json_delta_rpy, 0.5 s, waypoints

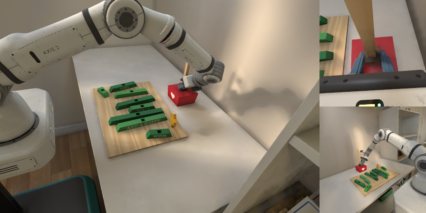R 743 57 80, 1 71 -70, 100 -1 0, 33. Base. Camera 276 -553 529, 39 69 -61, 90 -43 9

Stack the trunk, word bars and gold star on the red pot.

{"arm": {"position": {"x": 0.3, "y": 0.0, "z": -1.3}, "rotation": {"roll": 0.1, "pitch": 0.2, "yaw": 0.2}, "grip": 0.46}, "base": {"forward": -0.1, "left": 0.0, "turn_left": 0.0}}
